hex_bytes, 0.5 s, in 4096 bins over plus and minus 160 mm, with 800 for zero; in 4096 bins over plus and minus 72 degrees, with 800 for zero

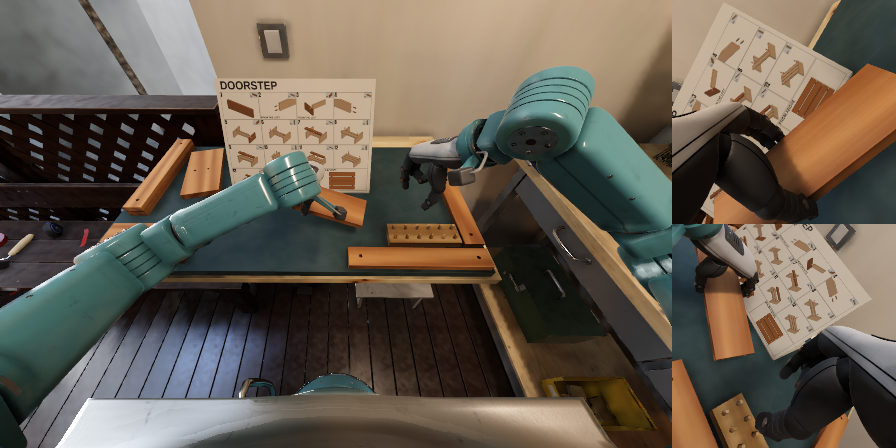R 158 309 324, 0 100 0, -43 0 90, 30, tips 15 16 124, 16 77 125, 6 43 75. L -65 391 396, -19 96 22, -21 18 -96, 68, tips 15 -5 125, 21 -88 125, 4 -89 125. Base. Head 0 52. Camera 509, 0 78 62, 100 0 0

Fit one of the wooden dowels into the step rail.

85182B85D8047FC801E997FE8808018017888018008008007A578B5959E75E99EE70D800800800800800800800800800800800800800800
